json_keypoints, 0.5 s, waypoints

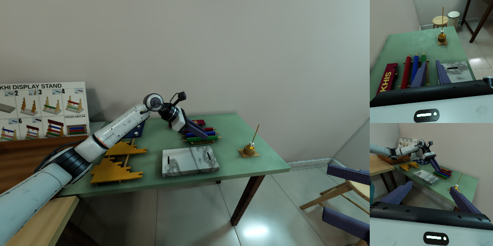R 359 -233 184, 51 80 -33, 84 -55 -4, 128. L 610 50 84, 31 -70 -64, -91 -41 0, 30. Base. Head 14 33. Camera 156 22 431, 81 20 -54, 24 -97 0
{"right": {"points": [298.0, -328.5, 223.4, 296.8, -192.1, 187.6, 420.5, -273.1, 181.1]}, "left": {"points": [572.4, 133.7, 161.1, 586.9, 39.7, 83.7, 632.9, 60.3, 83.8]}, "base": [0.0, 0.0, 0.000], "head": [0.244, 0.575]}

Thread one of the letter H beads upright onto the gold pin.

{"right": {"points": [298.0, -328.4, 223.4, 296.9, -192.1, 187.5, 420.6, -273.2, 181.0]}, "left": {"points": [545.7, 303.7, 156.5, 584.3, 216.4, 79.5, 623.4, 248.3, 79.4]}, "head": [0.243, 0.574]}
